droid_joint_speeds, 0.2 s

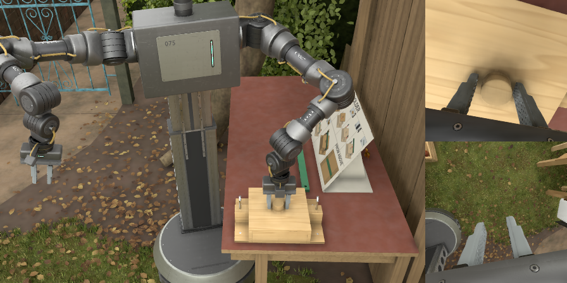R joints 125 62 -134 116 -84 -2 -42, 418 -516 1133, 1 -26 -96, 2 -96 26, 31. L joints 78 30 -119 100 -57 -16 -35, 451 234 882, 0 0 -100, 23 97 0, 52. Torso joints 895. Base. Camera 1477 -125 1968, -80 11 -59, 17 98 -5

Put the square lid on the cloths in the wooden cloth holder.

[0.01, 0.01, 0.00, 0.01, 0.00, 0.00, 0.00, 0.72, 0.13, 0.06, 0.05, 0.20, -0.13, 0.03, 0.14, 0.53, 0.000, 0.000, 0.000, 0.00]
